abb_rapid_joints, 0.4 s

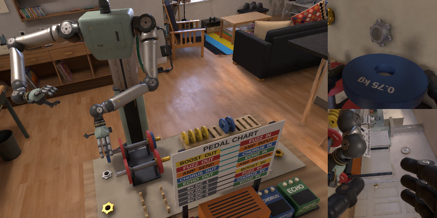R joints 36 86 -75 103 17 65 66, 441 -276 370, 18 98 4, -1 -4 100, 45, tips 0 -32 145, 23 31 146, 0 31 146, -23 31 147. L joints 34 5 -69 76 24 -80 61, 615 -12 104, 58 19 -80, -75 -26 -61, 91, tips 0 58 145, 23 -77 145, 0 -51 147, -23 -78 145. Torso joints 922. Base. Camera 1453 372 980, -81 -5 -59, -1 100 -8
T_ROB_R: MoveAbsJ [35.7,85.6,-75.3,103.3,17.1,64.6,65.7], vmax, fine, tool0;
T_ROB_R: g_MoveTo 44.9;
T_ROB_R: Set_thumb [0.0,-32.0,145.1];
T_ROB_R: Set_index [23.0,30.8,146.1];
T_ROB_R: Set_middle [0.0,30.6,146.3];
T_ROB_R: Set_ring [-23.0,30.5,146.5];
T_ROB_L: MoveAbsJ [33.9,4.8,-68.9,75.9,24.1,-79.7,61.2], vmax, fine, tool0;
T_ROB_L: g_MoveTo 91.4;
T_ROB_L: Set_thumb [0.0,58.3,144.8];
T_ROB_L: Set_index [23.0,-77.4,144.7];
T_ROB_L: Set_middle [0.0,-50.8,147.2];
T_ROB_L: Set_ring [-23.0,-78.0,145.3];
Set_torso [922.0];
Set_base [0.0,0.0,0.0];

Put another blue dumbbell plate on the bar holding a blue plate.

T_ROB_R: MoveAbsJ [35.7,85.7,-75.3,103.4,17.2,64.6,65.7], vmax, fine, tool0;
T_ROB_R: g_MoveTo 45.6;
T_ROB_R: Set_thumb [0.0,-32.4,145.2];
T_ROB_R: Set_index [23.0,30.9,146.0];
T_ROB_R: Set_middle [0.0,30.7,146.2];
T_ROB_L: MoveAbsJ [33.6,6.4,-68.9,78.1,24.7,-80.8,61.0], vmax, fine, tool0;
T_ROB_L: g_MoveTo 76.8;
T_ROB_L: Set_thumb [0.0,27.8,143.5];
T_ROB_L: Set_index [23.0,-77.9,144.6];
T_ROB_L: Set_middle [0.0,-8.2,139.1];
T_ROB_L: Set_ring [-23.0,-77.9,145.3];
